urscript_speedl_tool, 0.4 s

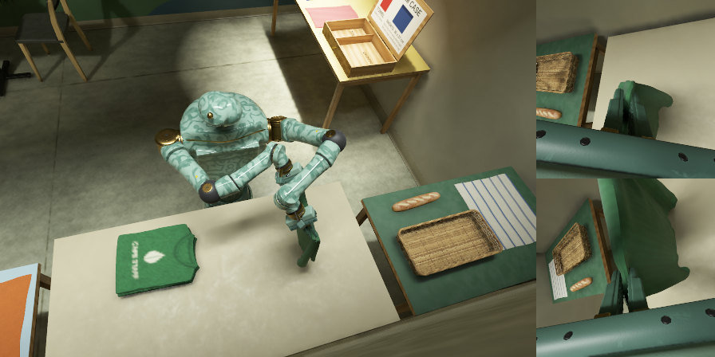R 224 1118 616, 58 71 -39, -81 57 -16, 8. L 262 1120 423, 59 71 -39, -80 57 -17, 8. Base. Camera 2293, 7 86 51, 100 -8 0

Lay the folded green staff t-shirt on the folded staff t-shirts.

speedl(in_tool([0.000, 0.000, 0.000, 0.00, 0.00, 0.00]), a=5) # right
rq_move(239) # right
speedl(in_tool([0.000, 0.000, -0.001, 0.00, 0.00, 0.00]), a=5) # left
rq_move(246) # left
set_base([-0.028, -0.240, -0.003])
